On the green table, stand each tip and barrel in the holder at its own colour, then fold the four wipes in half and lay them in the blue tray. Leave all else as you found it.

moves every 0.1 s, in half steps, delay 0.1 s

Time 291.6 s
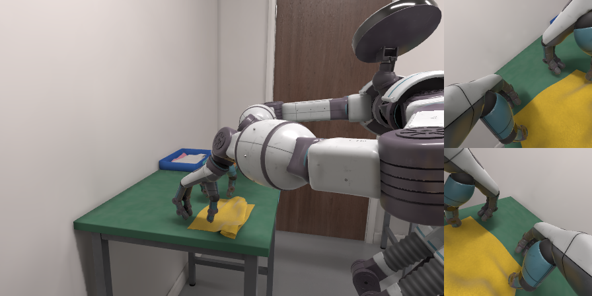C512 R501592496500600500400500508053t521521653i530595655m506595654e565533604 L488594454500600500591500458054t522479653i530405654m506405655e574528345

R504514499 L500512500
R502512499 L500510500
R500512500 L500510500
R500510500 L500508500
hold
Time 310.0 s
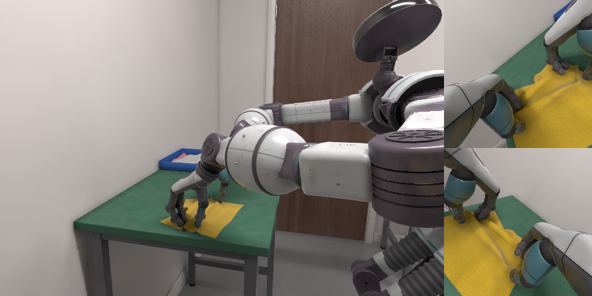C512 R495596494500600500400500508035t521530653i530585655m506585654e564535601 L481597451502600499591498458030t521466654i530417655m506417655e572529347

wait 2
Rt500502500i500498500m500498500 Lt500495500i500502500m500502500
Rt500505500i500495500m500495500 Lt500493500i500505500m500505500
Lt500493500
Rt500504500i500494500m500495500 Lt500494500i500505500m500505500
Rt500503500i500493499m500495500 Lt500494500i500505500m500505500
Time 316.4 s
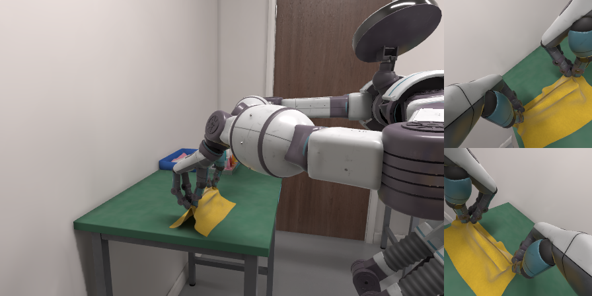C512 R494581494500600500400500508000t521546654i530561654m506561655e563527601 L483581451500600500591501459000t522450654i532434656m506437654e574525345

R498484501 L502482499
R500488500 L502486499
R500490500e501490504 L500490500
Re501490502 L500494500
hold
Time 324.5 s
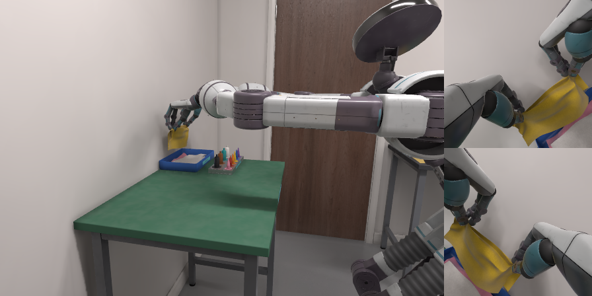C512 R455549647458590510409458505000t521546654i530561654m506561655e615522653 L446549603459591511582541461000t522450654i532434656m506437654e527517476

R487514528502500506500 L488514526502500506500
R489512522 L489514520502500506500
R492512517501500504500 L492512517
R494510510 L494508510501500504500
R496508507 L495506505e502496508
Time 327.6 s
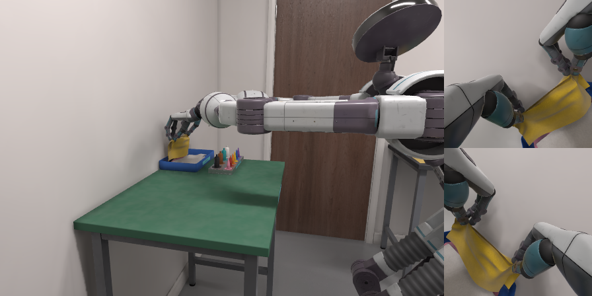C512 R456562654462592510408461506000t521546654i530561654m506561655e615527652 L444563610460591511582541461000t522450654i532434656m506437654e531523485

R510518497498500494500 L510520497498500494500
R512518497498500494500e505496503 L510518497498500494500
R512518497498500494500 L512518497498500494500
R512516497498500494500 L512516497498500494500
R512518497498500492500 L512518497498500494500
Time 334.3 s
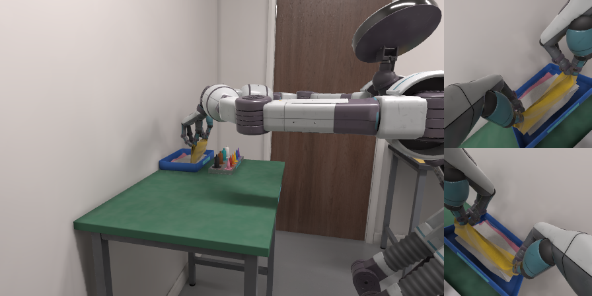C512 R480567648500600500400500508000t519545654i527558653m506561655e619521655 L469568604501600500591499459000t522450654i532434656m506437654e529521482

R506474500 L508474498
R508476500500498500500 L508476498
R508476498 L506476498
R506478498 L506478498
R504480499 L506480498
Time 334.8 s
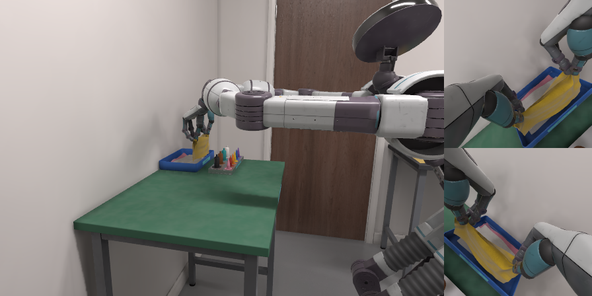C512 R481561647500600500400500507000t519545654i527558653m506561655e621518656 L471561603501600500591499459000t522450654i532434656m506437654e529518482

R504484499 L503484497
R504490499 L501488498
R502494501 L502494499
hold
hold
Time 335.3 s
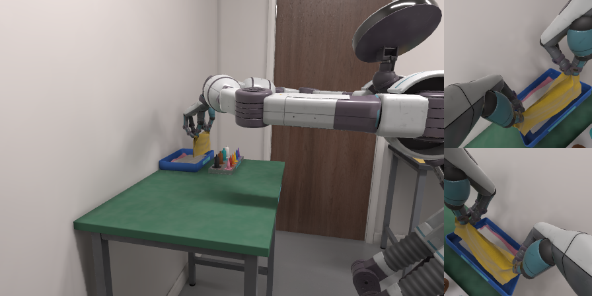C512 R482557647500600500400500507000t519545654i527558653m506561655e621517656 L472558603501600500591499459000t522450654i532434656m506437654e529516481

hold
hold
hold
hold
R500504500 L500504500501500502500
R500510500 L500510500
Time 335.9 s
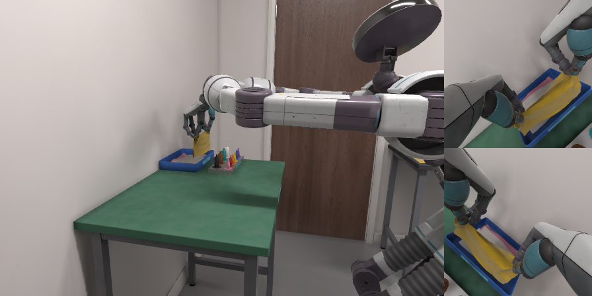C512 R482557647500600500400500507000t519545654i527558653m506561655e621517656 L472558603501600500591499459000t522450654i532434656m506437654e529516481

R500516500 L499516498
R500520500 L499518498
R500522500 L500520500
R502522499500502500500 L502522499
R502522499 L502524499498500501500
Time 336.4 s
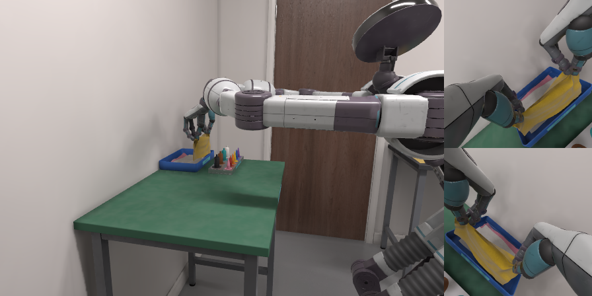C512 R482561647500600500400500507000t519545654i527558653m506561655e622519656 L472562603500600500591500459000t522450654i532434656m506437654e529518480

R500522500 L499524498
R498522501502500501500e502498501 L496522501501500502500
R494522502e502502499 L494520502501500504500
R490516503501500504500e502508499 L490516501502500506500
R486514504502500506500 L486514502502500508500
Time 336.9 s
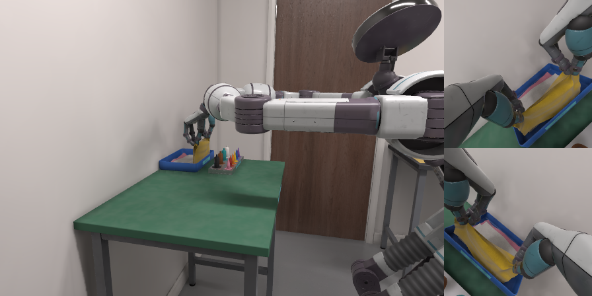C512 R482567647500600501400499508000t519545654i527558653m506561655e622520656 L472568603499600500591501459000t522450654i532434656m506437654e529521480

R485516504502500506500 L484516502502500506500
R483514505502500508500 L481512505502500506500
R483512507502500508500 L481510505502500508500
R481508507503500510500 L483510505503500510500
R481506505503500510500 L483506505503500510500
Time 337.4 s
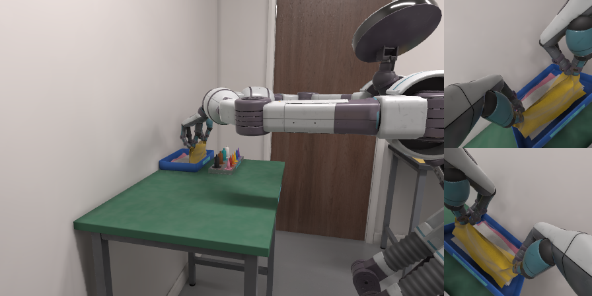C512 R478570648494600502400494508000t519545654i527558653m506561655e621523656 L467571604494600501591506459000t522450654i532434656m506437654e529523481

R483508505503500510500 L482506503503500510500
R481508505503500510500 L480506503503500510500
R481506505503500510500 L480508503502500508500
R481506505503500510500 L481508505502500508500
R483506505502500508500 L483506505502500508500
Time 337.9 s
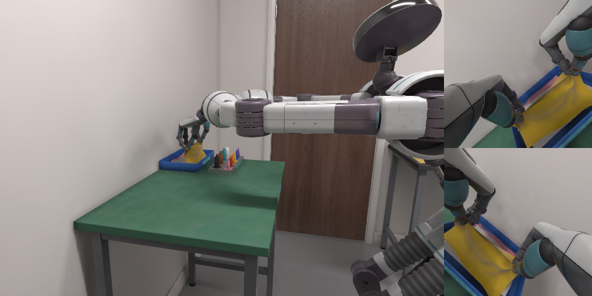C512 R472572650485599504401485507000t519545654i527558653m506561655e620525655 L461573605485599504590516459000t522450654i532434656m506437654e529524481

R486506504502502506500 L486504502502500508500
R490502503502502506500 L490502501502500506500
hold
R501500502
L500500500
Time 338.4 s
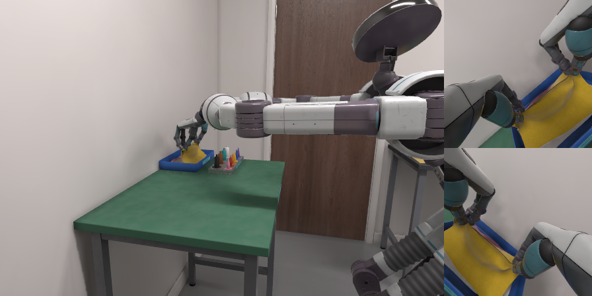C512 R468574650480598505402480508000t519545654i527558653m506561655e619527655 L458574606480598505589521459000t522450654i532434656m506437654e530525482

hold
hold
hold
R496502501 L498502499501500502500
R492504502501500502500 L494506502
R490508503501498504500 L490510503501500504500
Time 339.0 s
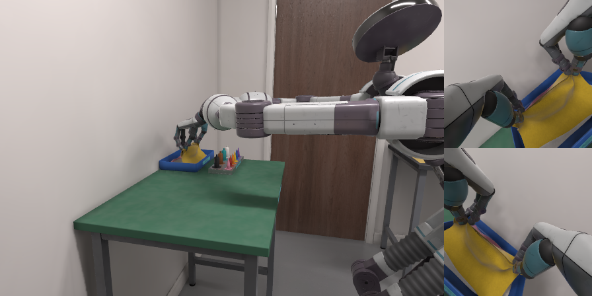C512 R468574651480598505402479508000t519545654i527558653m506561655e619527654 L458574606479598505589522460000t522450654i532434656m506437654e530525482

R489512505504498505500e502498499 L488510503502500506500
R487514506502500508500e496500499 L486512504500500508500
R485510504502500508500e495508497 L486512502502500508500
R485512504502500508500 L486512502502500508500
R485514504502500508500 L484514502502500506500
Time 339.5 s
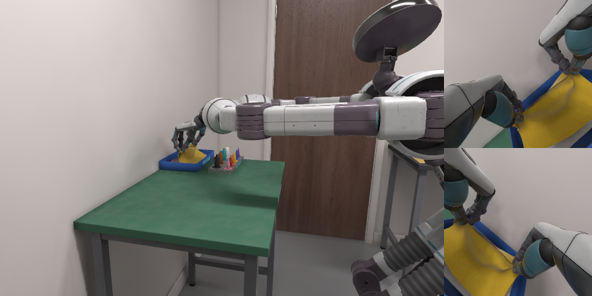C512 R464576652474596507404474506000t519545654i527557653m506561655e618528654 L454577607473596507588527460000t522450654i532434656m506437654e530527483

R485516504502500508500 L485516504502500506500
R485514506502500508500 L486514504502500508500
R487512506502500508500 L486514504503500510500
R488512503502500508500 L486514502503500510500
R488514503504500507500 L488514501502500508500e502520501
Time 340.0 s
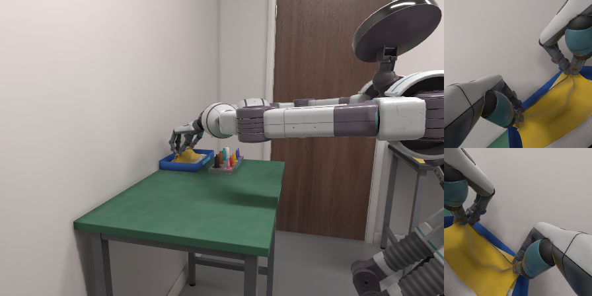C512 R460580653468594508406467506000t519545654i527557653m506561655e616531653 L450581608467594508586533460000t522450654i532434656m506437654e531529484

R489514505504500505500 L488514503
R489516505501500504500 L490516503501500504500
R491516505501500504500 L492514502
R492516502501502504500 L492516500501500504500
R494514502501502504500 L492514500501500504500
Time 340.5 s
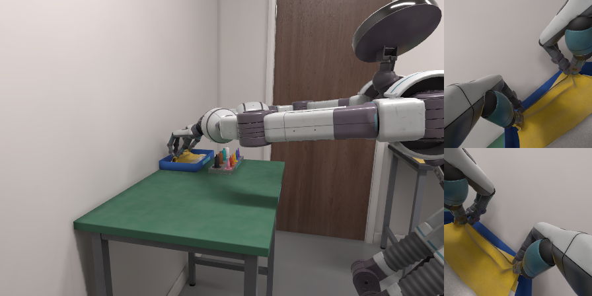C512 R457584654464593509407463505000t519545654i527557653m506561655e615534652 L447585609464593509584537461000t522450654i532434656m506437654e532533486

R494514502501500504500 L494516500501500504500
R495514504 L494514502
R495514504501500502500 L494514502501500502500
R496510501 L496510499
R498506501501500502500 L498506499499500502500
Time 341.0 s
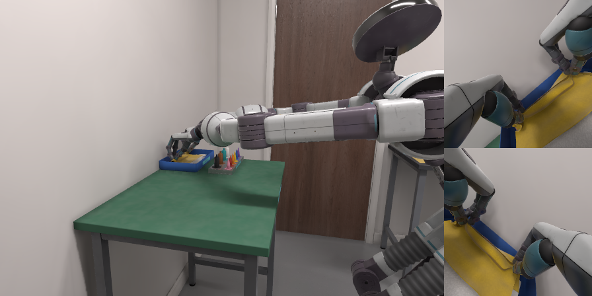C512 R455588654461592510408461505000t519545654i527557653m506561655e614536651 L445588610461592510583539461000t522450654i532434656m506437654e532535487

hold
hold
hold
R502496501 L502496499
R502492501501500498500 L502492499501500498500
R504484501501500496500 L504484499501500496500
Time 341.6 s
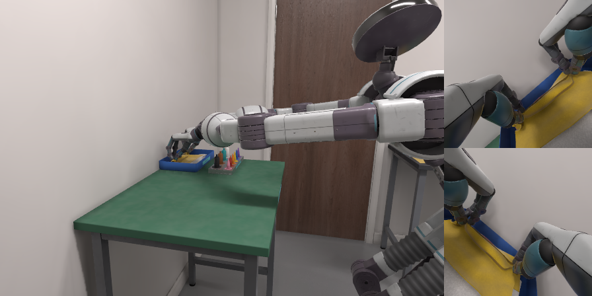C512 R455588654461592510408460505000t519545654i527557653m506561655e614537651 L445588610461591509583540461000t522450654i532434656m506437654e533535487

R504480499499500496500 L505480496499500496500
R506476500499500496500e501478504 L505476496499500496500
R508472500498500494500 L506472498498500494500
R508466500498500492500 L506468498498500492500
R508470500498500492500 L508468498498500492500
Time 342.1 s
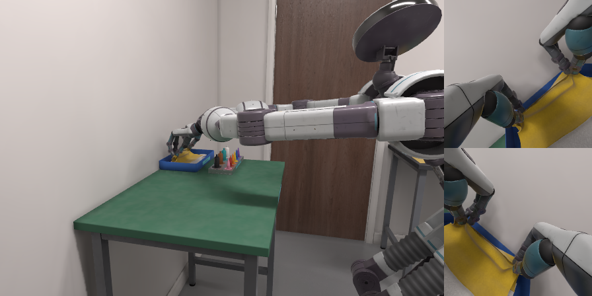C512 R457582654465593509407464505000t519545654i527557653m506561655e615533652 L447582609465593509585536461000t522450654i532434656m506437654e532532486

R508468500498502494500 L508468498498500494500
R508468500500502494500 L508468498498500494500
R510466499500500492500 L510466497498500492500
R512464499498500492500 L512464497498500492500
R514464498498500492500 L514464496498500492500
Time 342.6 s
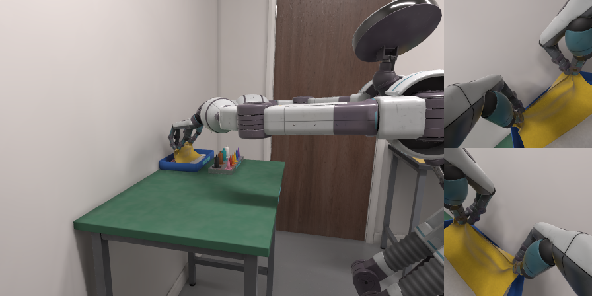C512 R459574654470595508405470506000t519545654i527557653m506561655e615528652 L449575609470595508586530460000t522450654i532434656m506437654e531527486

R518464497498500492500 L515464496498500492500
R520462497497500490500 L519464495497500490500
R522462496497500490500e505472505 L522464496497500490500
R523462494499500490500 L523462494497500490500
R525462493499500490500 L525462493497500490500
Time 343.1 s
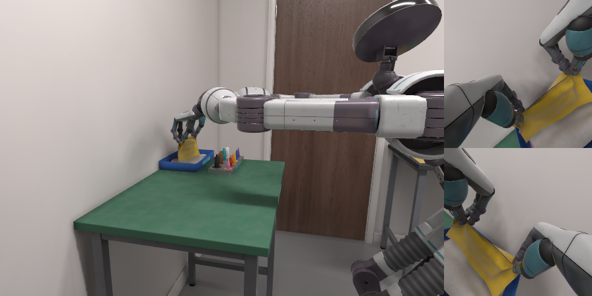C512 R465564652478597506403477507000t519545654i527557653m506561655e616523653 L455564608478597506589522460000t522450654i532434656m506437654e530521485

R525462493497500490500 L525462493497502490500
R526462495497500490500 L525464493497500490500
R527464493497500490500 L525464493497500490500
R529466492497500490500 L527468493497500490500
R531474492497500490500 L531474492497500490500
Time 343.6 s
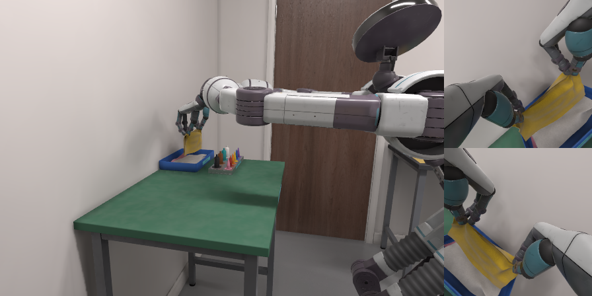C512 R472554650486599504401486508000t519545654i527557653m506561655e619518655 L462555606486599504590514459000t522450654i532434656m506437654e530515483

R533478491497498490500 L533480491498500492500
R535484491498498492500 L533486491498500494500
R533490493498500494500e525488510 L531490492498500494500
R522496496 L521494494
hold
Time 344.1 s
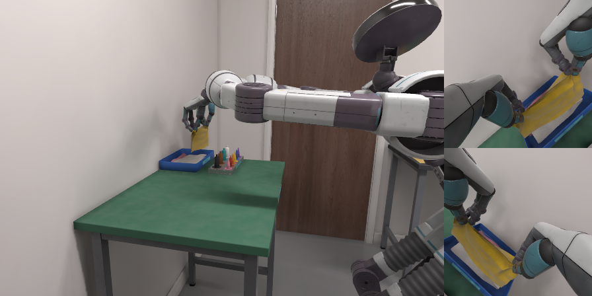C512 R481550648492600503401492508000t519545654i527557653m506561655e624515657 L471550604492600503591508459000t522450654i532434656m506437654e529512480

hold
hold
hold
R515498496499500498500 L515500496498500499500
R529498492499500496500 L529498492497500497500
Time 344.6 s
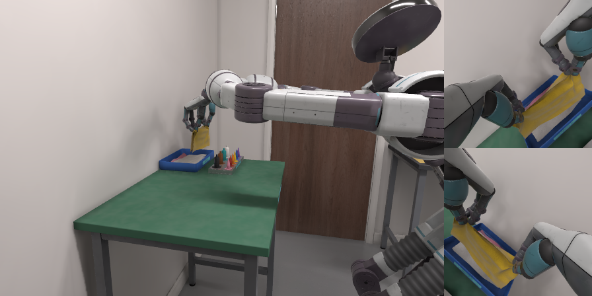C512 R482550648493600502401492508000t519545654i527557653m506561655e624515657 L471550603493600502591508459000t522450654i532434656m506437654e529512479

R537496492499500496500 L535496491499500496500e496506485
R535496492499500496500 L535496491499500496500
R535498491498500494500 L535500492498500494500
R533500493498500494500 L533498491498500494500
R535500492500500494500 L533498491498500494500
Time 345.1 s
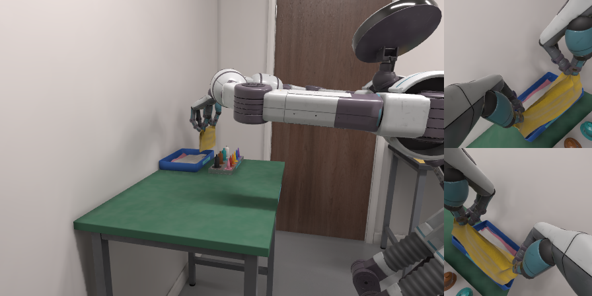C512 R491549645496600501400496508000t519545654i527557653m506561655e630515659 L481550601496600501591504459000t522450654i532434656m506437654e528512476

R535500491 L533498491
R529504494499500496500 L529504492499500496500
R524514496e518496505 L523514494
R514522496499500496500 L514522496497500497500
R504524501 L504524499
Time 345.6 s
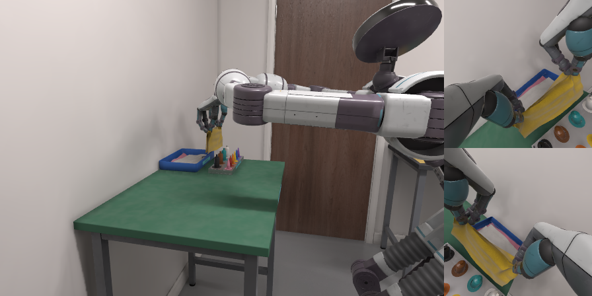C512 R499551643499600501400499508000t519545654i527557653m506561655e636515661 L489552599499600501591501459000t522450654i532434656m506437654e527513473

R501524502 L500522500
R501524502 L500522500
R500522500 L500522500
R500522500 L500522500
R500522500 L500524500
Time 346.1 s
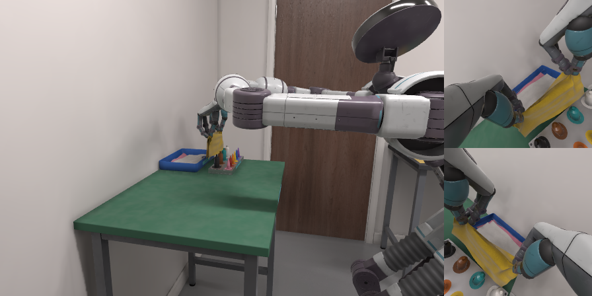C512 R499556644500600501400500508000t519545654i527557653m506561655e637516661 L489557599500600500591500459000t522450654i532434656m506437654e527516473

R500524500 L499524498
R500524500 L499522498
R500522500 L500520500
R500520500 L500520500
R501520502 L500520500
